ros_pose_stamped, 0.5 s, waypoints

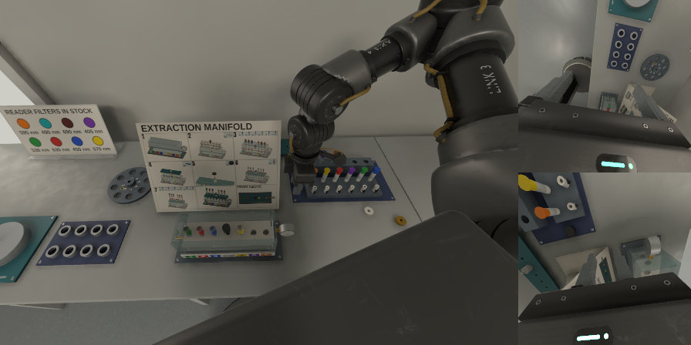R 387 -246 148, 0 0 -100, -94 34 0, 30. L 420 420 381, 0 0 -100, 92 -39 0, 110. Base. Head -21 52. Camera 120 -27 627, 57 -22 -79, -36 -93 0
right_pose: {position: {x: 0.3871, y: -0.2456, z: 0.1482}, orientation: {x: 0.576, y: -0.817, z: 0.001, w: 0.001}}
right_gripper: {position: 0.0305}
left_pose: {position: {x: 0.4199, y: 0.4197, z: 0.3807}, orientation: {x: 0.833, y: 0.553, z: -0.003, w: 0.001}}
left_gripper: {position: 0.1100}
base: {forward: 0.0000, left: 0.0000, turn_left: 0.000}
head: {pan: -0.370, tilt: 0.907}

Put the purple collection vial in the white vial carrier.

right_pose: {position: {x: 0.4959, y: -0.4182, z: 0.1422}, orientation: {x: 0.576, y: -0.818, z: 0.003, w: 0.001}}
left_pose: {position: {x: 0.4204, y: 0.4197, z: 0.3803}, orientation: {x: 0.833, y: 0.553, z: -0.003, w: 0.000}}
head: {pan: -0.369, tilt: 0.906}
